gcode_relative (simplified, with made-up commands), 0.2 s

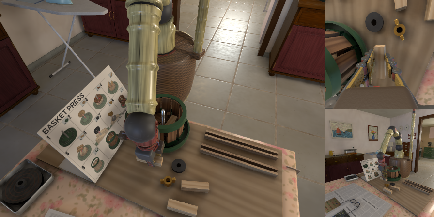R 546 291 871, -25 -6 -97, 93 26 -26, 27. Base. Camera 852 516 1519, -60 -36 -71, -52 86 0

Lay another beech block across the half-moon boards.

G91 G1 X-1.0 Y-0.8 Z48.6 A0.1 B-0.2 C8.5 S17.4
